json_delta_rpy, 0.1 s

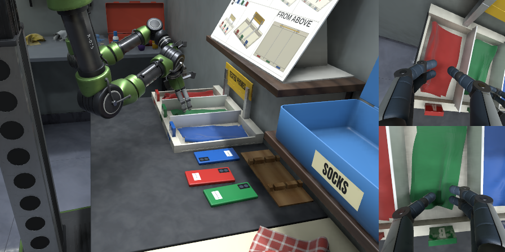R 486 68 60, 31 -12 -94, -4 -99 12, 25, tips 0 -21 145, 12 22 146, -12 21 147. L 540 249 131, 45 -14 -88, 7 -98 18, 21, tips 0 20 145, 12 -18 146, -12 -18 146. Base. Camera 72 -1087 625, 31 82 -47, 94 -34 3

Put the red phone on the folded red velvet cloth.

{"right": {"position": {"x": 0.3, "y": -0.4, "z": -0.9}, "rotation": {"roll": 0.2, "pitch": -0.2, "yaw": -0.4}, "grip": 0.13, "thumb": {"thumb_x": 0.0, "thumb_y": 1.5, "thumb_z": 0.0}, "index": {"index_x": 0.0, "index_y": -1.1, "index_z": 0.0}, "middle": {"middle_x": 0.0, "middle_y": -1.4, "middle_z": 0.0}}, "left": {"position": {"x": -13.4, "y": 11.7, "z": -0.9}, "rotation": {"roll": -0.1, "pitch": -0.3, "yaw": 1.2}, "grip": 0.17}}
